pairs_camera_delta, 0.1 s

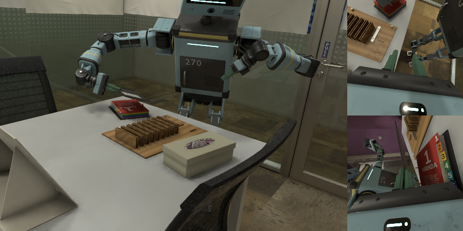R -295 -136 1608, 94 33 -8, -31 93 17, 2. L 258 -190 1495, -64 50 58, 54 -25 81, 39. Base. Camera 576, 7 -94 -34

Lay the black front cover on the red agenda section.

R: position x=-7 y=+9 z=+33 rotation rx=+4.1 ry=+2.8 rz=-3.8 grip=-2 | L: position x=+0 y=+0 z=+0 | base forward=+0 left=+0 turn_left=+0.0
